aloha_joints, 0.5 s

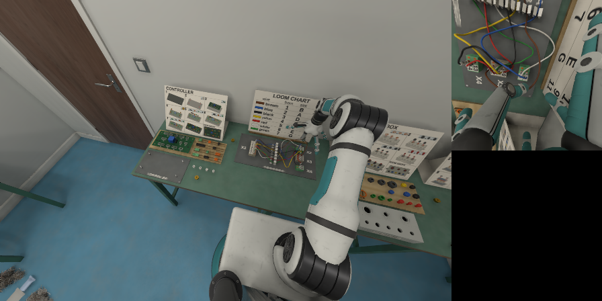R joints 9 59 69 0 52 33, 719 -108 971, 0 0 -100, 74 -67 0, 95, tips 0 -8 147, 117 -38 125, 26 36 147, -67 92 131, -110 -35 131. Torso joints 827. Base. Camera 12 204 1760, 53 14 -83, 25 -97 0
[0.163, 1.031, 1.202, 0.001, 0.906, 0.568, 0.60, 0.000, -0.008, 0.147, 0.117, -0.038, 0.125, 0.026, 0.036, 0.147, -0.067, 0.092, 0.131, -0.110, -0.035, 0.131, 0.827, 0.000, 0.000, 0.000]

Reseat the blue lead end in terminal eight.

[0.163, 1.057, 1.191, 0.002, 0.891, 0.568, 0.60, 0.000, -0.008, 0.147, 0.117, -0.038, 0.125, 0.027, 0.036, 0.147, -0.068, 0.094, 0.129, -0.111, -0.036, 0.129, 0.827, 0.000, 0.000, 0.000]
